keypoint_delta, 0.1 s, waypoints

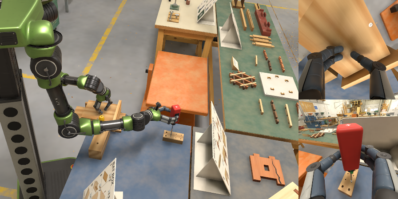R 243 1122 1233, 96 16 21, 22 -3 -98, 35, tips 0 -22 142, 12 30 147, -12 29 147. L -161 1234 1357, 0 100 -1, 78 1 62, 16, tips 0 14 141, 12 -19 143, -12 -20 143. Base. Camera 2108, 6 64 77, 100 -9 0

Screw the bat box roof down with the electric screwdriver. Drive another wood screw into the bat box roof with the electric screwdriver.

R499464505504500485497500514t500531484i500472491m500471490 L501520501513500511489501492t500511504i500496504m500497504 B500500500
